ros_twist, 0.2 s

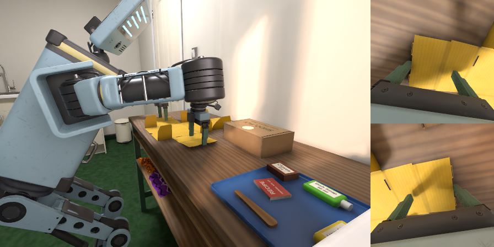R 482 -176 25, -1 6 -100, 1 -100 -6, 101. L 480 264 26, 1 -6 -100, 0 -100 6, 101. Base. Camera 111 -840 297, 41 87 -26, 90 -44 -3

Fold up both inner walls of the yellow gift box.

right_twist: {linear: {x: 0.001, y: 0.034, z: 0.087}, angular: {x: 0.00, y: 0.00, z: 0.00}}
right_gripper: {position: 0.100}
left_twist: {linear: {x: 0.000, y: -0.036, z: 0.086}, angular: {x: 0.00, y: 0.00, z: 0.00}}
left_gripper: {position: 0.100}
cmd_vel: {linear: {x: 0.000, y: 0.000}, angular: {z: 0.00}}
